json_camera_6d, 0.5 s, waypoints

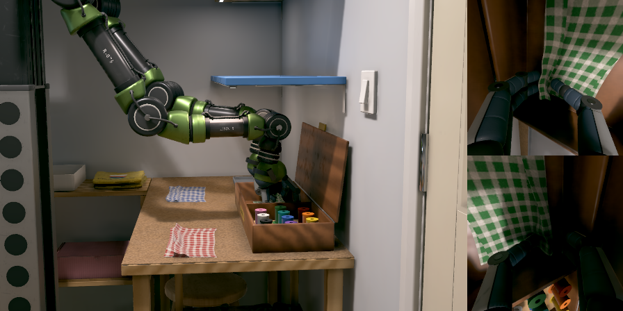R 151 149 1625, 45 88 15, 89 -45 1, 17, tips 0 -17 145, 12 17 147, -12 16 147. L 136 124 1810, 45 88 16, -89 45 -2, 16, tips 0 17 146, 12 -16 146, -12 -16 146. Base. Camera 410, -1 -99 -14
{"right": {"position": [0.151, 0.149, 1.625], "rotation": [-0.076, -0.132, 0.988, 0.891, -0.453, 0.009], "gripper": 0.017, "thumb": [0.000, -0.017, 0.145], "index": [0.012, 0.017, 0.147], "middle": [-0.012, 0.016, 0.147]}, "left": {"position": [0.136, 0.124, 1.810], "rotation": [0.088, 0.135, -0.987, -0.891, 0.454, -0.017], "gripper": 0.016, "thumb": [0.000, 0.017, 0.146], "index": [0.012, -0.016, 0.146], "middle": [-0.012, -0.016, 0.146]}, "base": [0.000, 0.000, 0.000]}

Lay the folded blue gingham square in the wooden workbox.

{"right": {"position": [0.169, 0.146, 1.626], "rotation": [-0.076, -0.132, 0.988, 0.891, -0.453, 0.008], "gripper": 0.016, "thumb": [0.000, -0.018, 0.145], "index": [0.012, 0.016, 0.147], "middle": [-0.012, 0.016, 0.147]}, "left": {"position": [0.153, 0.120, 1.811], "rotation": [0.087, 0.134, -0.987, -0.891, 0.454, -0.017], "gripper": 0.016, "thumb": [0.000, 0.018, 0.146], "index": [0.012, -0.016, 0.147], "middle": [-0.012, -0.017, 0.147]}, "base": [0.000, 0.000, 0.000]}
